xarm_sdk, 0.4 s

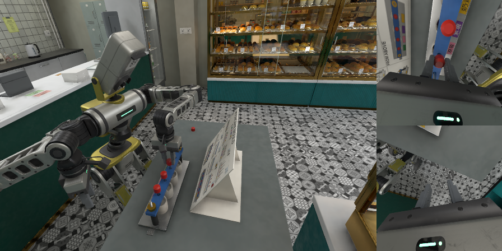R 294 -360 1042, 0 0 -100, 78 -62 0, 39. L 380 -58 989, 0 0 -100, -96 -28 0, 25. Base. Camera 783 -521 1529, -46 72 -52, 86 51 -6
right.set_servo_cartesian([294.2, -360.0, 1042.5, 179.9, -0.1, 51.6])
right.set_gripper_position(305)
left.set_servo_cartesian([380.3, -58.1, 988.6, 179.8, -0.1, -73.7])
left.set_gripper_position(192)
base.move(0.0, 0.0, 0.0)

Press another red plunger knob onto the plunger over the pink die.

left.set_servo_cartesian([380.3, -58.1, 985.7, 179.9, -0.1, -73.7])
left.set_gripper_position(89)
base.move(-0.2, 0.0, 0.0)
